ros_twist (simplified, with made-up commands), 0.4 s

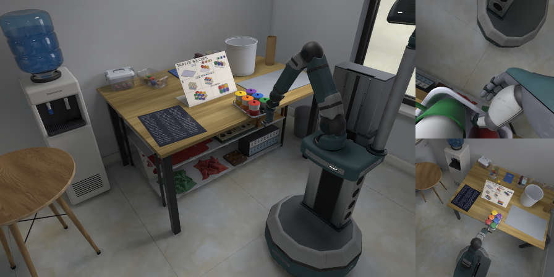R -8 -501 746, -17 -85 -50, 16 48 -86, 37, tips 16 23 124, 21 73 125, 4 77 125. Base. Camera 1178 611 1678, -47 -68 -56, -81 58 -4

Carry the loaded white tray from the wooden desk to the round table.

twist: {linear: {x: -0.009, y: -0.034, z: 0.021}, angular: {x: -0.48, y: 0.05, z: 0.00}}
gripper: {position: 0.002}
thumb: {thumb_x: 0.000, thumb_y: 0.005, thumb_z: 0.000}
index: {index_x: 0.001, index_y: -0.012, index_z: 0.000}
middle: {middle_x: 0.000, middle_y: -0.016, middle_z: 0.000}
cmd_vel: {linear: {x: 0.000, y: 0.000}, angular: {z: 0.000}}
